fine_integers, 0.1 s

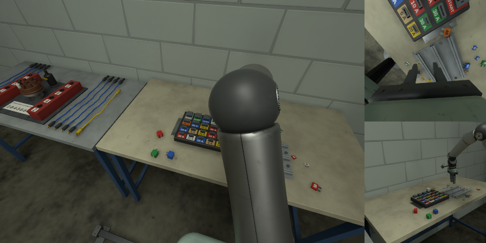R 522 37 141, -3 -5 -100, 91 -42 -1, 40. Base. Camera 10 173 688, 67 20 -71, 28 -96 0
52167,3650,14053,26219,16788,-813,3960,0,0,0

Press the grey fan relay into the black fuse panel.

47930,123,12154,25757,14477,-4287,3960,-6,-5,1
